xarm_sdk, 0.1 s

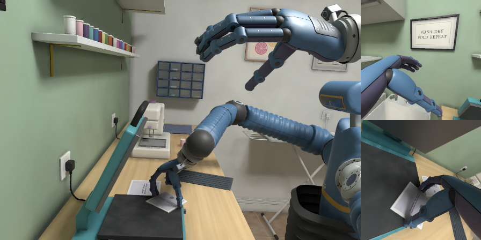R 653 385 72, 1 1 -100, 94 -34 1, 91, tips 15 -11 144, 25 94 142, 7 96 141, -9 32 66. L 435 721 512, 83 -18 -53, -45 -78 -43, 116, tips 15 27 139, 23 -111 142, 6 -111 142, -11 -111 137. Camera 368 1157 508, 31 -93 -20, -94 -33 6
right.set_servo_cartesian([652.7, 385.2, 72.4, 179.4, -0.6, 70.2])
right.set_gripper_position(666)
right.move_thumb(14.6, -11.1, 143.5)
right.move_index(24.6, 93.8, 141.8)
right.move_middle(7.3, 96.1, 141.4)
right.move_ring(-8.7, 32.2, 66.4)
left.set_servo_cartesian([435.5, 721.5, 511.7, -141.2, -46.7, -60.3])
left.set_gripper_position(850)
left.move_thumb(15.1, 26.8, 138.8)
left.move_index(23.1, -110.9, 142.2)
left.move_middle(6.0, -110.8, 142.1)
left.move_ring(-10.6, -111.5, 137.5)

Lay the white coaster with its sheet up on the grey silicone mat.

right.set_servo_cartesian([647.9, 377.9, 69.3, 180.0, -0.1, 66.4])
right.set_gripper_position(647)
right.move_thumb(14.7, -9.2, 143.9)
right.move_index(23.8, 93.4, 141.9)
right.move_middle(6.7, 94.0, 141.6)
right.move_ring(-8.7, 32.1, 67.5)
left.set_servo_cartesian([435.8, 721.6, 511.6, -141.1, -46.7, -60.4])
